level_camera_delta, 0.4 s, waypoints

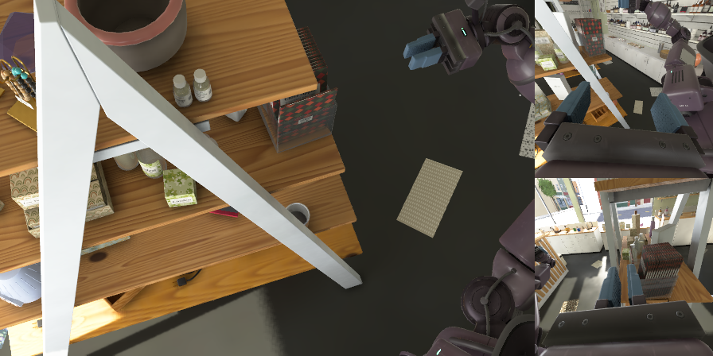R 256 945 626, -94 5 -34, -34 -8 94, 14. L 97 1080 10, 27 7 96, 94 18 -28, 94. Camera 1613, 0 92 38, 100 0 0

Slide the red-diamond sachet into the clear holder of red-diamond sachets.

R526478502 L500500500
